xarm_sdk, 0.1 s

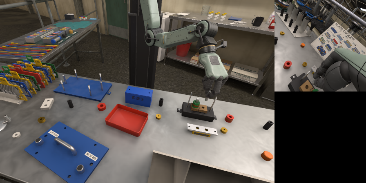R 541 407 145, 6 2 -100, 94 34 6, 0, tips 20 46 149, 31 59 150, 8 68 150, -14 51 67. Camera 1079 192 518, -77 -16 -62, -21 98 2
arm.set_servo_cartesian([540.5, 407.4, 145.1, 176.5, -0.3, 109.7])
arm.set_gripper_position(0)
arm.move_thumb(19.7, 45.6, 148.6)
arm.move_index(30.5, 58.9, 149.8)
arm.move_middle(7.6, 68.0, 149.9)
arm.move_ring(-14.2, 51.3, 67.4)

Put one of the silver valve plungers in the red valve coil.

arm.set_servo_cartesian([541.3, 419.5, 177.9, 176.2, 0.1, 109.7])
arm.move_thumb(19.9, 53.3, 146.2)
arm.move_index(29.9, 56.9, 149.1)
arm.move_middle(7.4, 62.4, 147.4)
arm.move_ring(-14.3, 51.4, 67.3)
